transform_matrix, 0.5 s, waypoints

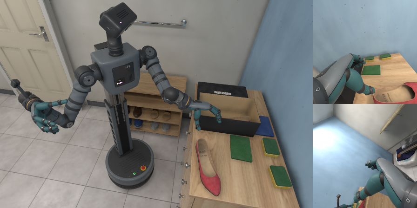R 309 -366 330, 60 79 12, 80 -60 -7, 96, tips 15 -12 123, 21 106 124, 4 106 125, -13 107 122, -28 104 102. L 592 166 191, 50 13 -85, -36 -87 -34, 80, tips 15 1 125, 21 -94 125, 4 -94 125, -12 -95 122, -27 -96 107. Camera 930 -360 855, -60 42 -69, 57 82 1
right matrix: -0.019 0.800 0.600 0.309 -0.135 -0.597 0.791 -0.366 0.991 -0.066 0.119 0.330; gripper: 0.096; thumb: 0.015 -0.012 0.123; index: 0.021 0.106 0.124; middle: 0.004 0.106 0.125; ring: -0.013 0.107 0.122; little: -0.028 0.104 0.102
left matrix: 0.788 -0.355 0.503 0.592 -0.475 -0.871 0.129 0.166 0.392 -0.340 -0.855 0.191; gripper: 0.080; thumb: 0.015 0.001 0.125; index: 0.021 -0.094 0.125; middle: 0.004 -0.094 0.125; ring: -0.012 -0.095 0.122; little: -0.027 -0.096 0.107

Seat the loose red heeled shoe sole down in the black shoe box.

right matrix: -0.019 0.800 0.599 0.309 -0.134 -0.596 0.792 -0.366 0.991 -0.065 0.119 0.330
left matrix: 0.777 -0.583 0.239 0.662 -0.609 -0.791 0.053 0.109 0.158 -0.187 -0.970 0.126; index: 0.021 -0.093 0.125; ring: -0.013 -0.095 0.122
